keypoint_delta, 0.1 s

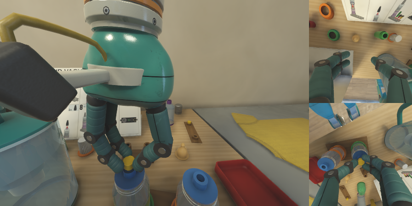R -35 123 109, -7 100 3, -96 -8 27, 8, tips 0 -14 146, 12 11 147, -12 11 147. L -392 97 213, -1 100 0, 99 1 11, 50, tips 0 34 145, 12 -33 147, -12 -33 147. Base. Head -5 21. Camera 1062, 0 35 94, 100 0 0

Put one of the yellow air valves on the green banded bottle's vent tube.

R500503500493499502507501498t500503498i500498499m500497499 L500500500505500500496500500t500500500i500500500m500500500 B500500500
